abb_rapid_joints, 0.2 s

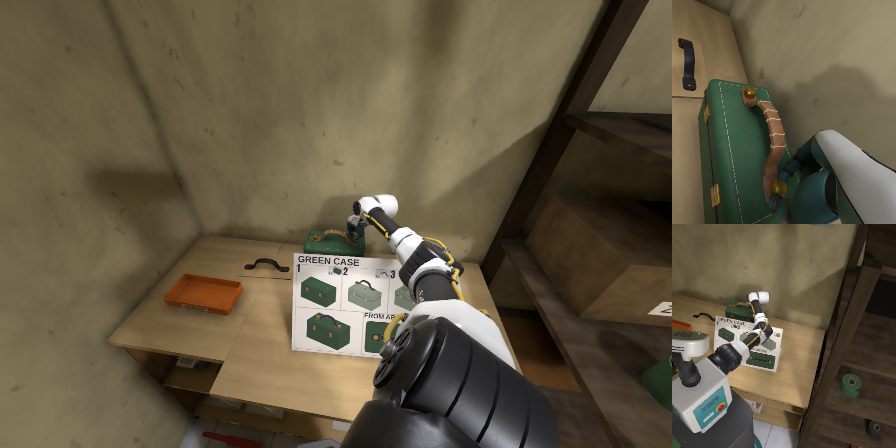R joints 17 59 53 66 -51 -18, 407 -716 945, 0 0 -100, 95 -30 0, 5, tips 15 33 124, 15 62 126, 7 45 63, -10 42 56, -22 41 51. Torso joints 451. Base. Head -54 37. Camera 42 -79 1568, 46 -65 -60, -81 -58 0
MoveAbsJ [17.4,59.1,53.0,65.6,-51.1,-17.8], vmax, fine, tool0;
g_MoveTo 5.3;
Set_thumb [14.8,33.0,124.0];
Set_index [15.3,61.9,125.8];
Set_middle [6.6,44.9,62.9];
Set_ring [-10.1,42.4,56.2];
Set_little [-21.9,41.5,50.8];
Set_torso [451.3];
Set_base [0.0,0.0,0.0];
Set_head [-54.5,36.7];

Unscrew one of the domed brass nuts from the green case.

MoveAbsJ [14.7,59.2,56.1,61.8,-49.7,-9.1], vmax, fine, tool0;
g_MoveTo 7.9;
Set_thumb [14.8,30.0,124.0];
Set_index [15.3,63.9,125.8];
Set_middle [6.5,45.0,63.0];
Set_ring [-10.2,42.7,56.1];
Set_little [-21.5,41.5,50.7];
Set_base [-0.1,0.0,0.0];
